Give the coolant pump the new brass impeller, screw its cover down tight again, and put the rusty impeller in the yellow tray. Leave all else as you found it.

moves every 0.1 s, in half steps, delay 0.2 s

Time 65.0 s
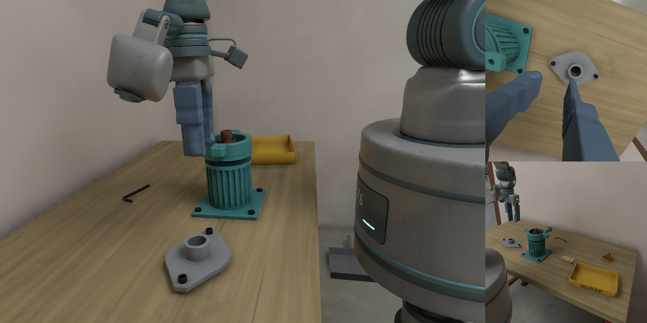C519 R480535374500600499481499402035e547403384

R523470608502500500500
R524480609
R525488607
R523498595
R517508576
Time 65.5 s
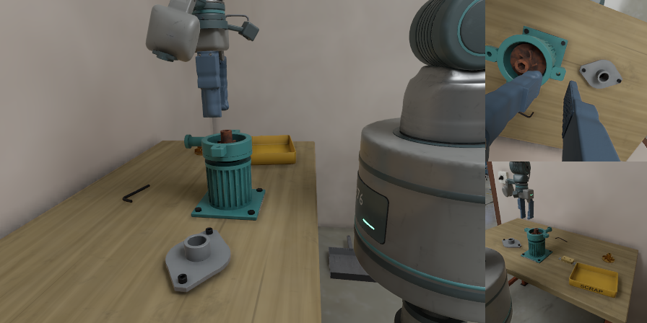C519 R486528400500600499481499402035e557399393

R511528547
R506548521
R503562504
R502562500
R502552500
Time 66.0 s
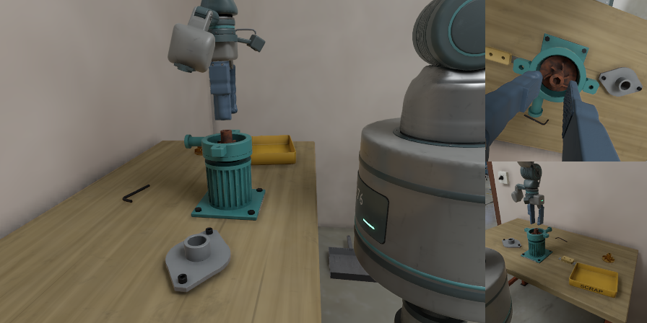C519 R488536411500600500481500402035e551402398

R502536500
R502518500
hold
hold
R502498498
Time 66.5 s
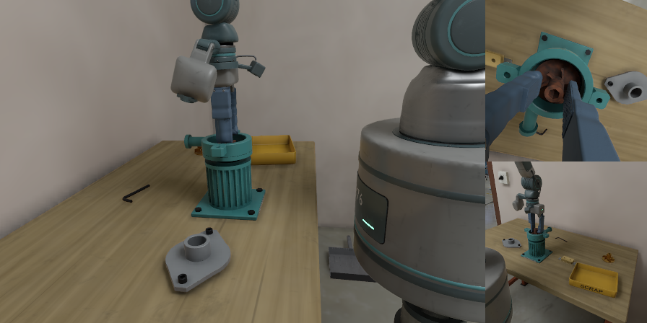C519 R488544411500600500481500402035e545404399

hold
hold
R503500504
R503500507500500500466
R503500507
hold
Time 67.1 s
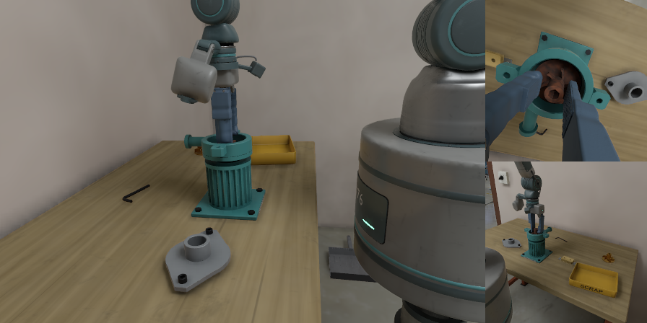C519 R488545412500600500481500402033e545405400

hold
hold
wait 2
R502490500
R502484500
hold
